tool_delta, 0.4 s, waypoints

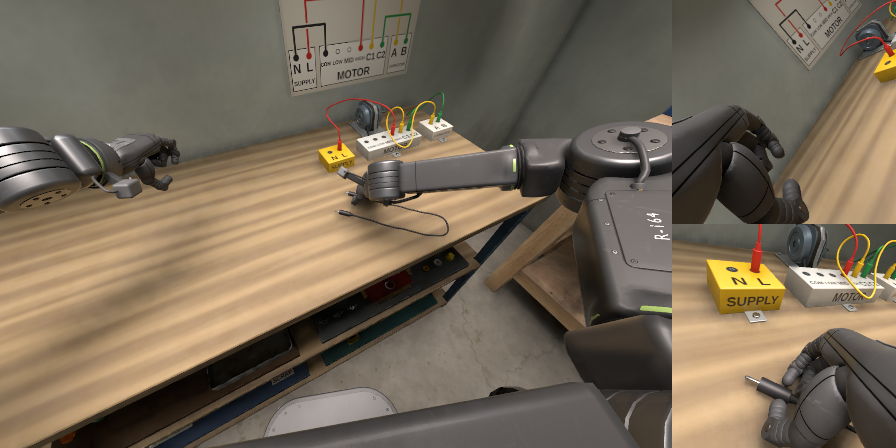R 54 452 472, -37 91 15, 37 0 93, 8, tips 14 25 91, 15 54 92, 5 37 63, -8 34 55, -18 33 50. L -301 285 364, 5 92 39, -11 39 -91, 14, tips 14 -21 90, 15 -58 92, 5 -37 63, -8 -33 55, -18 -33 50. Base. Head -8 50. Camera 451, 0 77 64, 100 0 0

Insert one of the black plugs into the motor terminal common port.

R500500500500500499493t500503500i501491500m500500499r500500499l500500499 L500500500500500500501t500500500i500500500m500500500l501500499 B500500500
